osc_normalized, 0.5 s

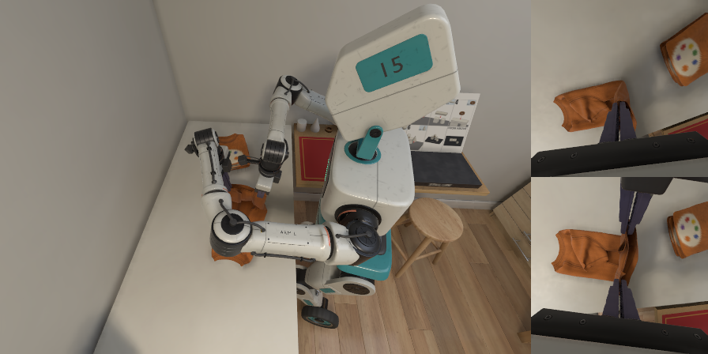R 356 48 943, 18 -11 -98, 7 -99 12, 4. L 486 59 944, -9 -13 -99, 9 -99 12, 4. Base. Camera 197 559 1675, 17 -62 -77, -96 -29 1

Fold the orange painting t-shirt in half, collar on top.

[-0.020, 0.239, -0.193, 0.049, 0.004, 0.009, 0.97, -0.019, 0.237, -0.193, 0.059, 0.006, 0.001, 0.98, 0.000, 0.000, 0.000]
